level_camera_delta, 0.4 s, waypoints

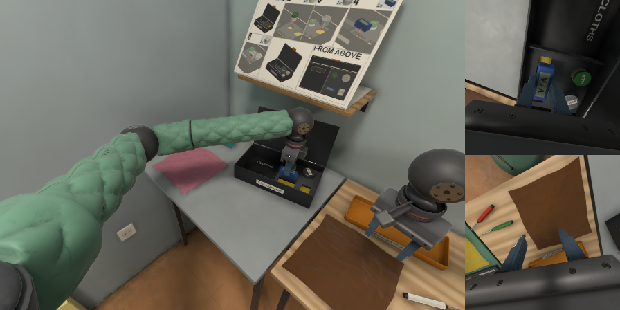R 342 461 253, 0 100 0, -57 0 82, 59. L 210 565 601, 0 100 0, 52 0 86, 26. Base. Head 20 39. Camera 675, 0 63 77, 100 0 0

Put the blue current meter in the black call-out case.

R501501500501500500500 L500523499509499488490 B500500500 E500499
